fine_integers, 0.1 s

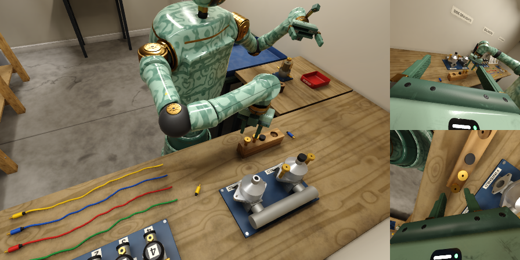R 444 -105 131, 0 2 -100, 94 34 0, 43. L 379 326 333, 63 -78 -7, -76 -63 16, 110. Base. Camera 656 -627 701, -47 49 -74, 70 71 3
44419,-10499,13118,-17919,-25646,-165,4286,37896,32620,33316,17763,-6769,15315,11000,0,0,0

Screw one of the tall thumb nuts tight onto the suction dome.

44461,-10486,12375,-17931,-25635,-179,4286,37899,32620,33311,17760,-6770,15319,11000,4,4,1
